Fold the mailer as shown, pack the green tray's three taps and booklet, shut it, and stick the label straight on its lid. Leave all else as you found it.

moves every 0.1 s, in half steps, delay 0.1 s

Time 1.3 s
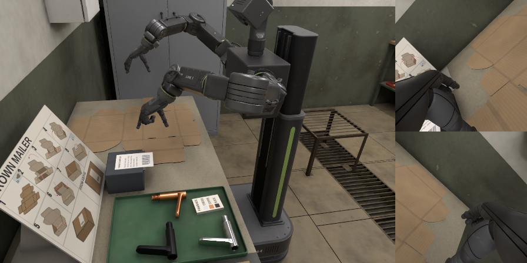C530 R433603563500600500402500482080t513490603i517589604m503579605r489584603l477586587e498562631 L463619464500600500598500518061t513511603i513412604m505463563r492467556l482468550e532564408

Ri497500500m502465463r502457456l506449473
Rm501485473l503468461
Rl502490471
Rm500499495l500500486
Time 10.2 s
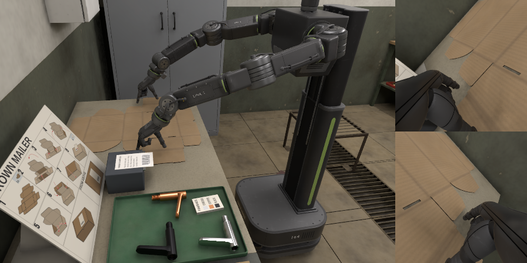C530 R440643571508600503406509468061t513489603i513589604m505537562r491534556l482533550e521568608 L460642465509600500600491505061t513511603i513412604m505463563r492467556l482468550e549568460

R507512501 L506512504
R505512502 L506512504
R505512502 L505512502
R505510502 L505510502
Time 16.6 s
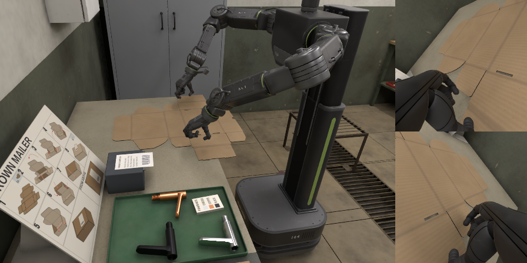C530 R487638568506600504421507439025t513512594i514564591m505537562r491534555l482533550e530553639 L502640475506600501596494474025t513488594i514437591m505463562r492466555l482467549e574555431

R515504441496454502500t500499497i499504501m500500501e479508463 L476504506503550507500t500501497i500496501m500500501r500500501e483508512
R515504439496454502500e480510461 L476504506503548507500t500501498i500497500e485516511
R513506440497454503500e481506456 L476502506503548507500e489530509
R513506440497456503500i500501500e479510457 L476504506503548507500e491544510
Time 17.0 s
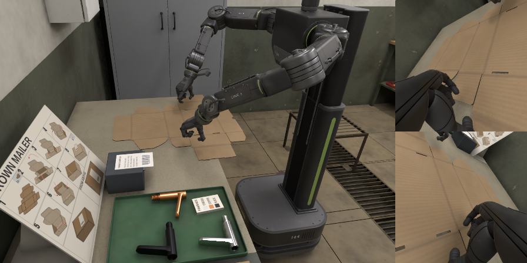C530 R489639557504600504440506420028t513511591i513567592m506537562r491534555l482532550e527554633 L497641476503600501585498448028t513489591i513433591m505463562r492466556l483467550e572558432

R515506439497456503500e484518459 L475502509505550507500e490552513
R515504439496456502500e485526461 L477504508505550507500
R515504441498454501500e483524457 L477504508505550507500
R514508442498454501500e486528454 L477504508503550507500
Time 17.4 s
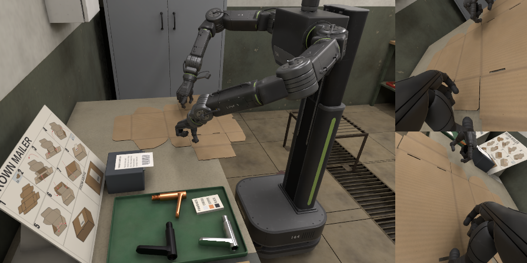C530 R491640547502600504462504408028t513511591i513568592m505537562r491534555l482532550e524557626 L493641477500600503567502426029t513489590i513432591m505463562r492466556l483467550e570566435

R514516442498454501500e489540455 L477506508503550507500
R512524449496460502500e492546458 L477510508503546507500
R511542467496474502500 L483530505502538505500
R508548483 L486536504502528504500
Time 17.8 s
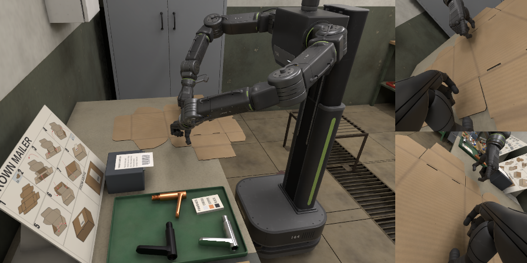C530 R493645538501600503485503401028t513511591i513568592m505537562r491534555l482532550e522564619 L489644478498600506545506411029t513489590i513432591m505463562r492466556l483467550e565573441

R505544496498496501500 L495526502501516502500
R504532498 L499512503
Rt500500499
R503516503
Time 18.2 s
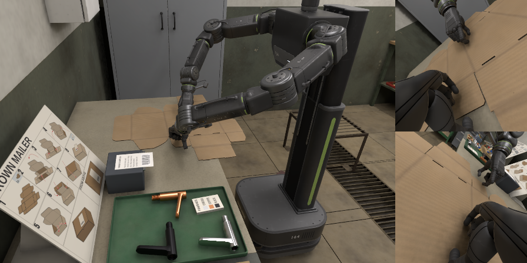C530 R493649537501600502486502401028t513511591i513567590m505537562r491534555l482532550e523568617 L488647478498600506538507408029t513489590i513432591m505463562r492466556l483467550e563576444

Rt499500500
hold
Ri500501502
Rt500499500
hold
Ri500502503
Ri499502503 L498498501
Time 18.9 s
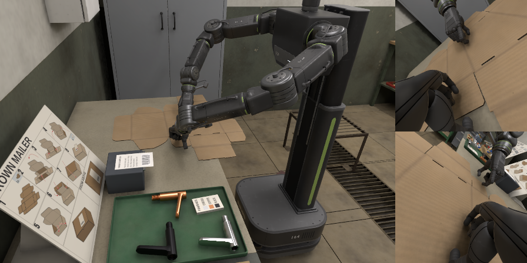C530 R493649537501600502486502401028t513511590i513566591m505537562r491534555l482532550e523568617 L488647478498600506539507408029t513489590i513432591m505463562r492466556l483467550e563577445

Ri499503503
hold
L500500500
Ri499504503
hold
Rt500501500i499505503
L502504504500502500500
L502510510
L503514512500504500500
Ri499505504 L500512511500502500500
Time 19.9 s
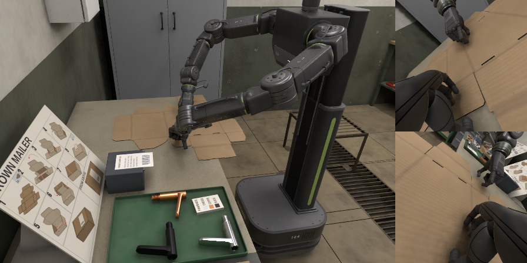C530 R493649537501600501486501401028t513511590i513567591m505537562r491534555l482532550e523568617 L488648479498600506538507408029t513489590i513432591m505463562r492466556l483467550e562577446

L500508511
L499504512
Ri499506504 L497502512
L497500512
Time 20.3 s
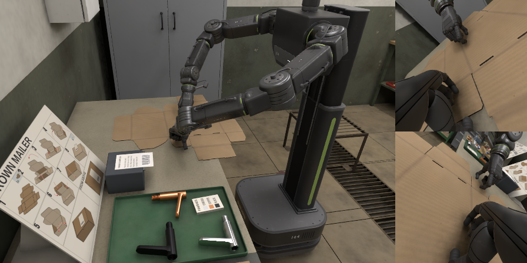C530 R493649537501600501486501401028t513511591i513567591m505537562r491534555l482532550e523568617 L488649481498600506537507407029t513489590i513432591m505463562r492466556l483467550e562578447

Rt500499500 L498492510
Ri499507504 L499480507
L500466509
L499454513t500498499
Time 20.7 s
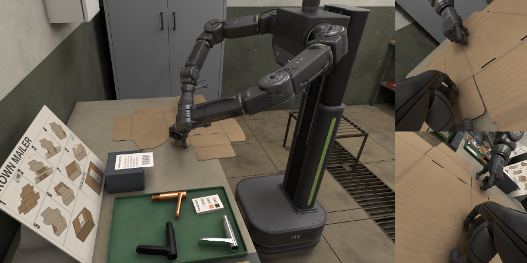C530 R493649537501600501486501401028t513511590i513566591m505537562r491534555l482532550e523568618 L487648482498600506537507407030t513490591i513432591m505463562r492466556l483467550e562577446

Ri498508504 L495448519
Ri498509504 L494448527e493468494
L493452534t500497499
L493458538
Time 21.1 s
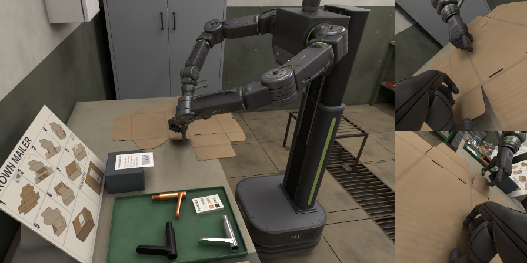C530 R493649537501600501486501401028t513511590i513566591m505537562r491534555l482532550e523568618 L487641484498600506537507407030t513490591i513432591m505463562r492466556l483467550e562573444

Ri498510503 L493468538
Rt500501500 L494480531
L500496500511500504500
Ri498510503 L508512464521500508500
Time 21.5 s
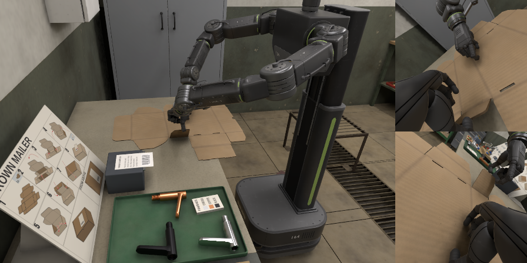C530 R493649537501600501486501401028t513511590i513567591m505537562r491534555l482532550e523569618 L486634489498600506537506407029t513489590i513432591m505463562r492466556l483467550e560569444

Rt500499500 L512536442529500511500
Ri498510504 L514554437529500511500
L510564458521500508500t500501500
L505562481
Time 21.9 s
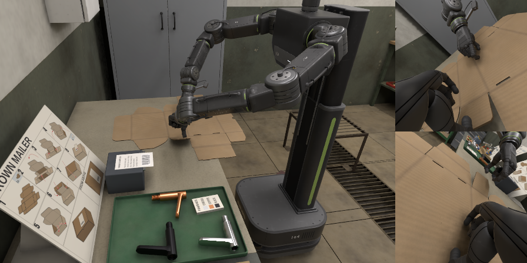C530 R493649537501600500486501401028t513512590i513567591m505537562r491534555l482532550e523569618 L487638483493598519536520409027t513487590i513432591m505463562r492466556l483467550e565576442

L500544504e492524521
L497524517t500501500e492510517
L495506524e491498510
Rt500498501 L494494527500500500500
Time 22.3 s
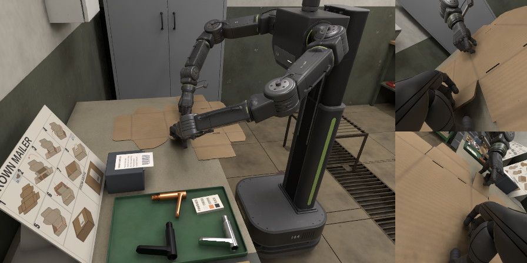C530 R493649537501600500486500401028t513512590i513567591m505537562r491534555l482532550e523569618 L487647482491597524536525410028t513488590i513432591m505463562r492466556l483467550e565582445

Rt501498501 L491482528500498500500
Rt501498500i498511504 L485470526497494499500
L482456530492492497500
R503516503504500500500 L484446533487492495500
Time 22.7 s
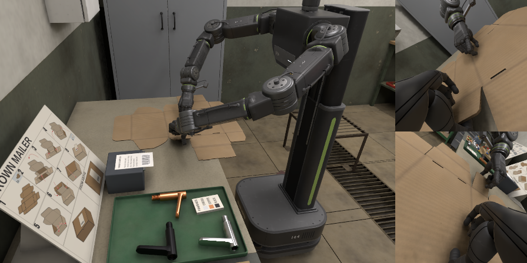C530 R493649537501600501486501401028t513511591i513567591m505537562r491534555l482532550e523568618 L486644487491597523538525411029t513489590i513432591m505463562r492466556l483467550e564579445

Ri498512504 L485446546484494494500
L486454558483494492500e468446512
L485470570483494492500
L483486575483494490500
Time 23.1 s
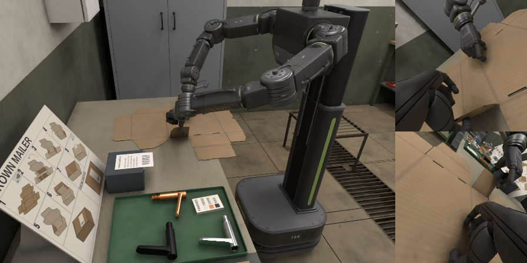C530 R493649537500600501486501401028t513511591i513567591m505537562r491534555l482532550e523568618 L483635494494599514542515411029t513489590i513432591m505463562r492466556l483467550e559571446

Ri498512504 L483506575486494493500
L485524570492492497500
Rt500499500i498512503 L487540560497492499500
L490550551500494500500
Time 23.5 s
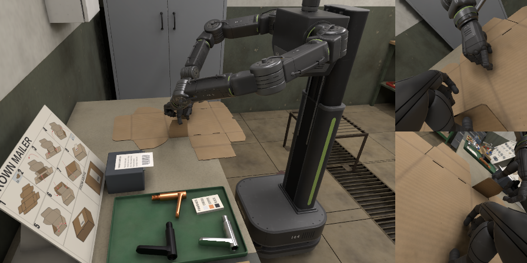C530 R493649537500600500486501401029t513511591i513568591m505537562r491534555l482532550e523568618 L480637506497600506546507411029t513489590i513432591m505463562r492466556l483467550e553570454

L490552537500494500500
L492548527e489524535
L496534515
L499518507
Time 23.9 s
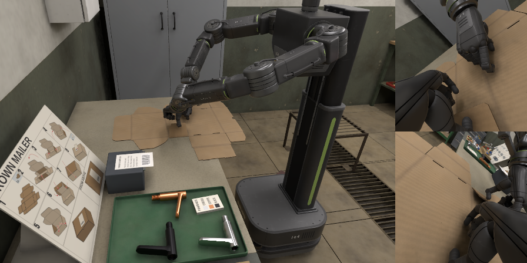C530 R493649538500600501486501401029t513511591i513568591m505537562r491534555l482532550e523568618 L479644512497600506549507413029t513489590i513432591m505463562r492466556l483467550e551574459

Rt499499500
hold
Ri498512504 Lt500501500
L501502497500498500500
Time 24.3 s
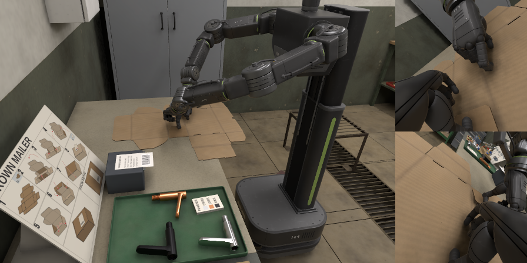C530 R493649538500600501486501401029t513511591i513568591m505537562r491534555l482532550e523568618 L479646513497600506549507413029t513489590i513432591m505463562r492466556l483467550e551575461

hold
hold
L500500500
hold
L502488495
